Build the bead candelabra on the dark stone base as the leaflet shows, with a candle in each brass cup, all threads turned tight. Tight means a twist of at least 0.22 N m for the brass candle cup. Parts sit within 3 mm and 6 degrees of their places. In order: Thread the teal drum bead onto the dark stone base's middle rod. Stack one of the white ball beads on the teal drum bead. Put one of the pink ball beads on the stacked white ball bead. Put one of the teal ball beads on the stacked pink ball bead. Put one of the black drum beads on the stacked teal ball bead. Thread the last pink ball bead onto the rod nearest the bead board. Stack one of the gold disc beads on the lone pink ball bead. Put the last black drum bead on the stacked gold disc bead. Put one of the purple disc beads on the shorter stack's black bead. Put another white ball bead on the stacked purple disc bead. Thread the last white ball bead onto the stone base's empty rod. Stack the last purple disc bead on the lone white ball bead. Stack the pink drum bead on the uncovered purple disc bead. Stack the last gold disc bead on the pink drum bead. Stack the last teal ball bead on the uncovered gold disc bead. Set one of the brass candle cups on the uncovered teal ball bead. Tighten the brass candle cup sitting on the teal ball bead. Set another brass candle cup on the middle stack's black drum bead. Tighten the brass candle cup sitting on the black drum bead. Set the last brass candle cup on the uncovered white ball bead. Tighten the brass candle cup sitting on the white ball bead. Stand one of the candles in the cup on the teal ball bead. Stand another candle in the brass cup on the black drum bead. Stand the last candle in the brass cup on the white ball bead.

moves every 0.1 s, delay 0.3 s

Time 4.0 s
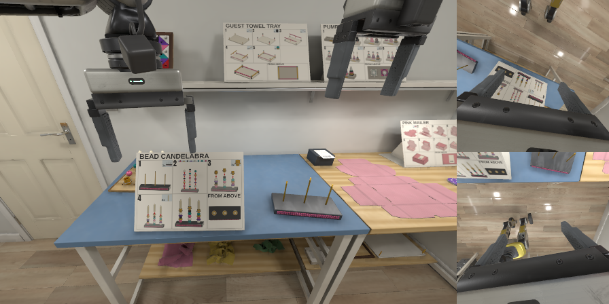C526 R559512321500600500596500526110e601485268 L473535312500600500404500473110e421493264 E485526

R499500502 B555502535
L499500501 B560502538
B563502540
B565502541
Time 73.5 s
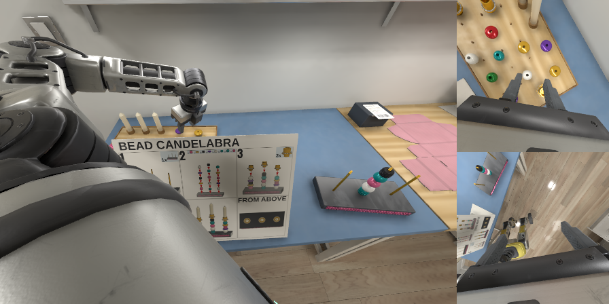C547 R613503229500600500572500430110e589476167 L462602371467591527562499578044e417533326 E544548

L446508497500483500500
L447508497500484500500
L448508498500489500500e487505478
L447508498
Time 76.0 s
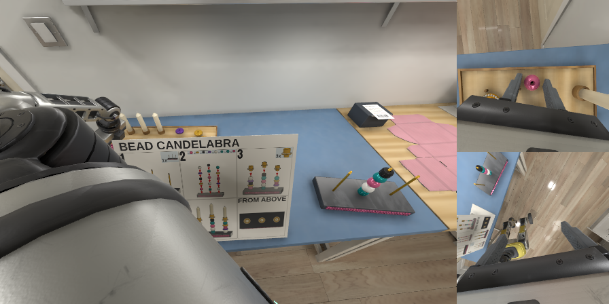C547 R613503229500600500572500430110e589476167 L384626368459591510523500597044e400537303 E544548

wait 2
L503481500500502500500e495499490
L509462499500504500500e491497481
L523461496500506500500e492495483
L537469494500507500500e495495489
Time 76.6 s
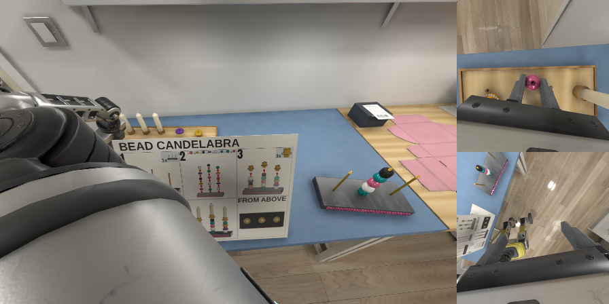C547 R613503229500600500572500430110e589476167 L384626368459591510523500597029e400537303 E544548

L546477494499507501500e498498495
L551482493499507500500
L553485492500507500500
L553486491500507500500
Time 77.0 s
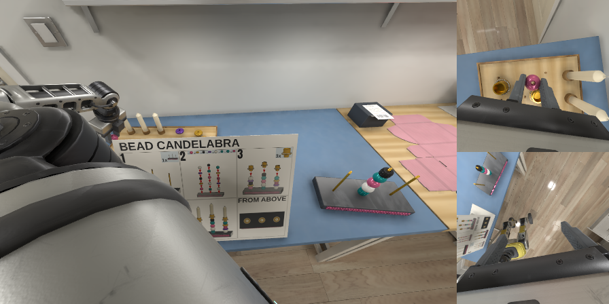C547 R613503229500600500572500430110e589476167 L394611367460591514531499595029e396535295 E544548

L553485492500507500500
L553486492499507500500e508501519
L553486492499507499500e511503522
L553485493500507499500e514501526
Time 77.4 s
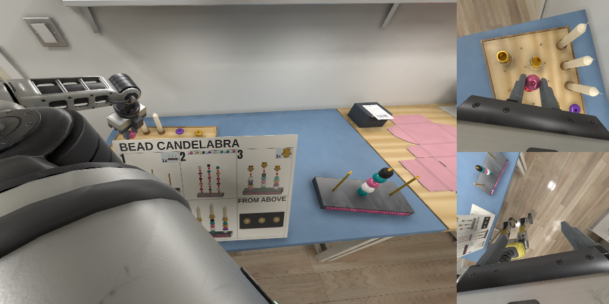C547 R613504229500600500572500430110e589477167 L416604363461590518541500591029e397534297 E544548

L552485492500507500500
L552486491499507500500
L553486492500507500500
L552486492500507500500
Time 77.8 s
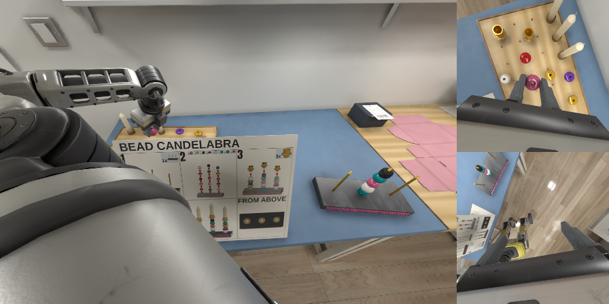C547 R613504229500600500572500430110e589476167 L440597360464590522551500586029e402535307 E544548

L552485492500507500500
L552485492499507499500
L552485492499507499500e542491529
L552486492500507500500e546489528
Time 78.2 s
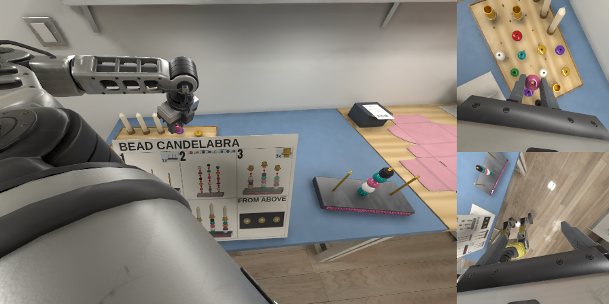C547 R613503229500600500572500430110e589476167 L463590356466590526560500580029e413533322 E544548

L552486492500507500500e548488524
L553486492500507500500e549488520
L552485492500507500500
L552485492500507499500e551484510
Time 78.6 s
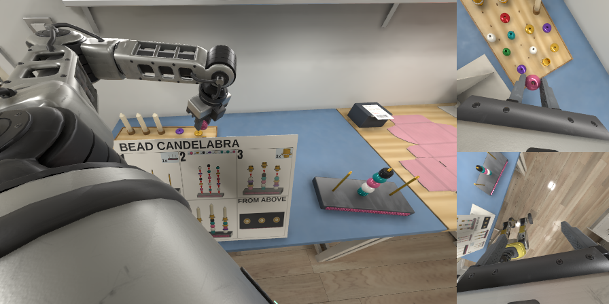C547 R613504229500600500572500430110e589477167 L486584352469590529568500573029e432529335 E544548

L552485491500507499500e550479505
L552486490500507499500e550476500
L552487489500507500500e550478496
L552488487500507500500e550477491
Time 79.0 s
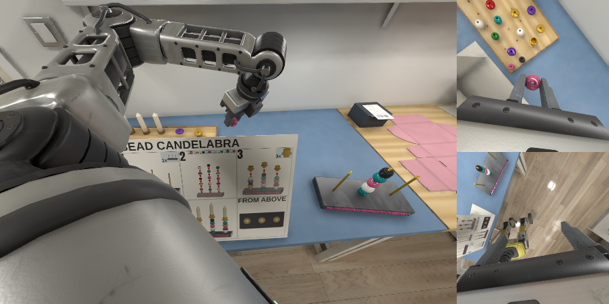C548 R613504229500600500572500430110e589476167 L510577348472590532576501565029e454523342 E544548

L551489484500507499500e548483488
L551490481500507499500e546491486
L550492479500508499500
L549493478500508500500
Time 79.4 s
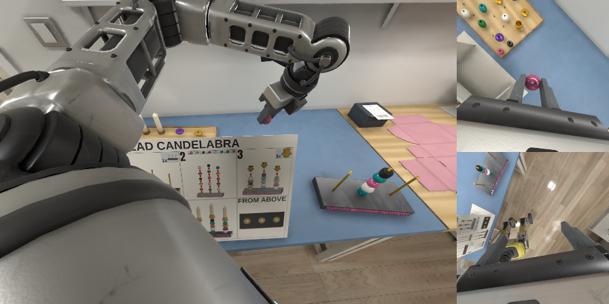C548 R613504229500600499572500430110e589477167 L533571343475590534582501557029e477513341 E544548

L548494475500507500500
L548496473500507499500
L547498472501507499500
L546502472501507499500
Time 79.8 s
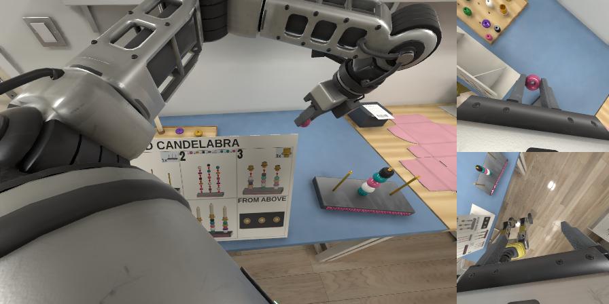C548 R613503229500600499572500430110e589476167 L556567334479591537588501547029e498510333 E544548

L544511473500507499500
L540522475500507500500
L532534480500507500500
L523543486500505499500
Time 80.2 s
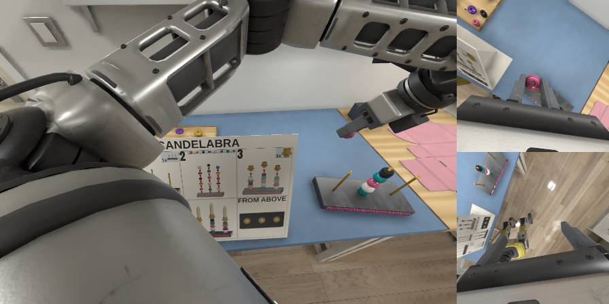C547 R613503229500600500572500430110e589476167 L577566321483590539592500538029e517511320 E544548

L513544493
L506538498
L502523500
L500508500500501500500
